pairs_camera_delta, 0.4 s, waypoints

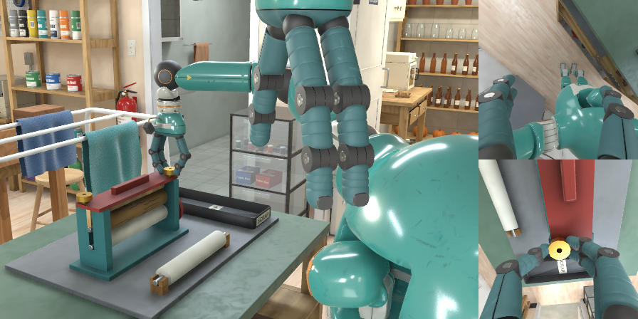R -174 23 1267, -2 96 27, -83 -17 53, 24, tips 0 -21 145, 12 20 146, -12 21 146. L 38 -6 361, -2 96 27, -27 -26 93, 126, tips 0 75 145, 12 -74 147, -12 -74 147. Base. Camera 1416, 1 -96 -27

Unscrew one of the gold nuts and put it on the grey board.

R: position x=+0 y=+0 z=+1 rotation rx=-0.3 ry=+2.5 rz=+0.3 grip=+8 thumb thumb_x=+0 thumb_y=-5 thumb_z=+0 index index_x=+0 index_y=+4 index_z=+0 middle middle_x=+0 middle_y=+4 middle_z=+0 | L: position x=+0 y=+0 z=+0 | base forward=+0 left=+0 turn_left=+0.0
